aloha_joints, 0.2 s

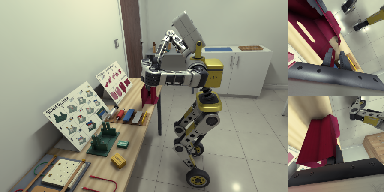R joints 132 36 -140 126 -55 26 151, 355 -64 135, 5 51 -86, -100 8 -1, 1. L joints 102 29 -94 107 -78 84 -64, 397 58 163, -1 -8 -100, -63 77 -6, 25. Torso joints 367. Base. Camera 194 1159 707, 19 -86 -48, -98 -17 -7
[1.780, 0.512, -1.649, 1.862, -1.365, 1.465, -1.117, 0.22, 2.307, 0.624, -2.448, 2.205, -0.958, 0.451, 2.629, 0.01, 0.367, 0.000, 0.000, 0.000]

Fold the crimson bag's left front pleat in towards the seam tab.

[1.822, 0.580, -1.625, 1.845, -1.289, 1.463, -0.880, 0.22, 2.291, 0.619, -2.442, 2.194, -0.950, 0.467, 2.620, 0.00, 0.366, 0.000, 0.000, 0.000]
